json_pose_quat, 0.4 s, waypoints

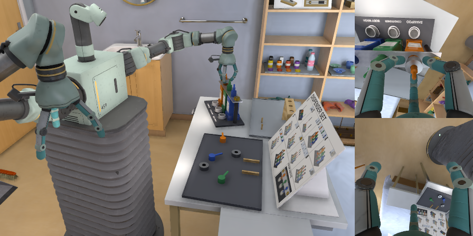R 278 -417 1176, 0 0 -100, 0 100 0, 142, tips 0 -82 147, 71 41 147, -71 41 147. L 427 628 970, 0 0 -100, -87 50 0, 43, tips 0 29 146, 26 -15 147, -26 -15 147. Base. Camera 764 -868 1537, -35 81 -47, 93 38 -2
{"right": {"position": [0.278, -0.417, 1.176], "rotation": [0.001, 0.000, -1.000, 0.000], "gripper": 0.142, "thumb": [0.000, -0.082, 0.147], "index": [0.071, 0.041, 0.147], "middle": [-0.071, 0.041, 0.147]}, "left": {"position": [0.427, 0.628, 0.970], "rotation": [0.000, -0.500, 0.866, 0.000], "gripper": 0.043, "thumb": [0.000, 0.029, 0.146], "index": [0.026, -0.015, 0.147], "middle": [-0.026, -0.015, 0.147]}, "base": [0.000, 0.000, 0.000]}

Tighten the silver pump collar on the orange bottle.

{"left": {"rotation": [0.000, -0.854, 0.520, -0.003], "gripper": 0.038, "thumb": [0.000, 0.025, 0.146], "index": [0.022, -0.013, 0.147], "middle": [-0.022, -0.013, 0.147]}}
